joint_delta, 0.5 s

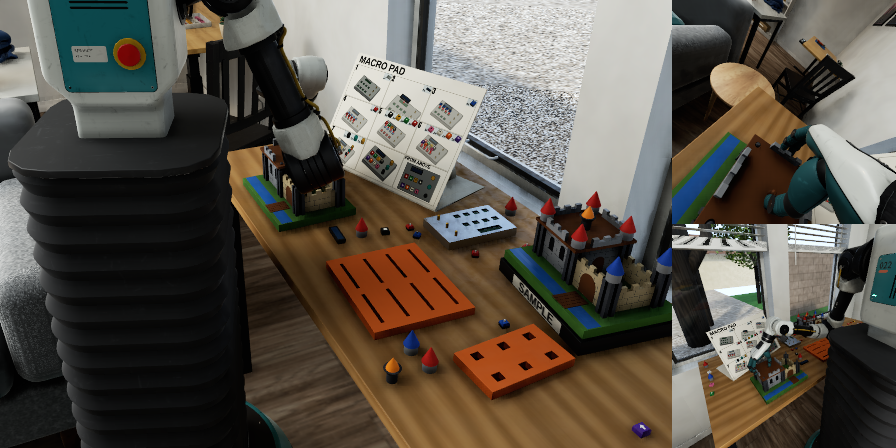R joints -9 24 122 29 -74 -8, 396 -292 116, -2 -1 -100, 93 35 -2, 63, tips 15 7 124, 24 85 125, 6 85 125, -10 43 56, -22 42 51. Torso joints 436. Base. Camera -1069 -289 728, 86 -7 -50, -8 -100 0

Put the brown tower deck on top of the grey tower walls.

R499497489499510495485t501514500i500493500m500493499r500499500l501500501 B500500500
